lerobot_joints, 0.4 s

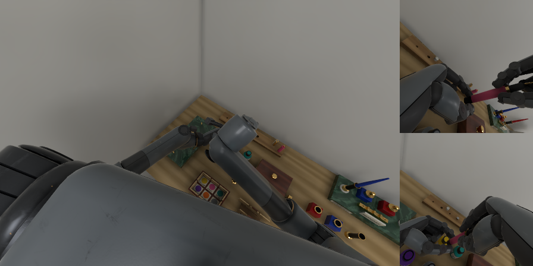R joints 15 15 -58 120 -19 -105 75, 436 -15 212, 4 1 -100, 95 -32 3, 6, tips 17 35 123, 24 57 125, 6 58 124, -14 43 57. L joints -5 27 -28 103 100 -35 19, 439 -12 137, -17 -98 -1, -95 17 28, 2, tips 16 -34 122, 25 -60 125, 6 -45 64, -13 -42 57. Torso joints 791. Base. Head 20 60. Camera 113 23 729, 47 17 -87, 34 -94 0
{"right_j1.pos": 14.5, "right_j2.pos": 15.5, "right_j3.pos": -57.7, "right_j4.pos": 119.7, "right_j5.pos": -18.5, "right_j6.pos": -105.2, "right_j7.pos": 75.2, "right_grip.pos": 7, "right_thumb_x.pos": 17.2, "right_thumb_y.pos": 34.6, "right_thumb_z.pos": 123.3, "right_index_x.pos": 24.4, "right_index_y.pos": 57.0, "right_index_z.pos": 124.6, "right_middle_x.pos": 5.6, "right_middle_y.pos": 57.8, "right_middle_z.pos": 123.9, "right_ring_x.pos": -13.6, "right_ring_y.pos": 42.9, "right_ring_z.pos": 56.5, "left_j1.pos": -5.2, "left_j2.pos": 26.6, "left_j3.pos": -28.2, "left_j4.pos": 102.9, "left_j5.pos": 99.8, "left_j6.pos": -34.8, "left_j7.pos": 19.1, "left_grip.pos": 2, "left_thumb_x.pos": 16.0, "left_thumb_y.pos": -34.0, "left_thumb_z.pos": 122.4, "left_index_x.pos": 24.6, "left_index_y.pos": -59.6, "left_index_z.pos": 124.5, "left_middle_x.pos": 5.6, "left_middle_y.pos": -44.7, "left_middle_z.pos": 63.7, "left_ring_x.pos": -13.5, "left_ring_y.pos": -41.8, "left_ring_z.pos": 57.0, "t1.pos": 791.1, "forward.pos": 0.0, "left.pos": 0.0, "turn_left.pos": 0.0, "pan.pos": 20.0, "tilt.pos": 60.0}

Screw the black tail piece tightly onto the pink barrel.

{"right_j1.pos": 13.9, "right_j2.pos": 25.3, "right_j3.pos": -56.4, "right_j4.pos": 126.7, "right_j5.pos": -8.2, "right_j6.pos": -92.0, "right_j7.pos": 61.5, "right_grip.pos": 0, "right_thumb_x.pos": 17.9, "right_thumb_y.pos": 42.9, "right_thumb_z.pos": 121.0, "right_index_x.pos": 24.4, "right_index_y.pos": 54.5, "right_index_z.pos": 123.9, "right_middle_x.pos": 5.6, "right_middle_y.pos": 51.8, "right_middle_z.pos": 121.8, "right_ring_x.pos": -13.5, "right_ring_y.pos": 43.0, "right_ring_z.pos": 56.5, "left_j1.pos": -5.1, "left_j2.pos": 26.4, "left_j3.pos": -28.3, "left_j4.pos": 102.6, "left_j5.pos": 99.9, "left_j6.pos": -34.9, "left_j7.pos": 18.9, "left_grip.pos": 11, "left_thumb_x.pos": 16.9, "left_thumb_y.pos": -26.9, "left_thumb_z.pos": 123.4, "left_index_x.pos": 25.7, "left_index_y.pos": -65.6, "left_index_z.pos": 124.5, "left_middle_x.pos": 5.6, "left_middle_y.pos": -43.7, "left_middle_z.pos": 68.6, "left_ring_x.pos": -13.4, "left_ring_y.pos": -40.8, "left_ring_z.pos": 62.3, "t1.pos": 792.7, "forward.pos": 0.0, "left.pos": 0.0, "turn_left.pos": 0.0, "pan.pos": 19.9, "tilt.pos": 59.9}
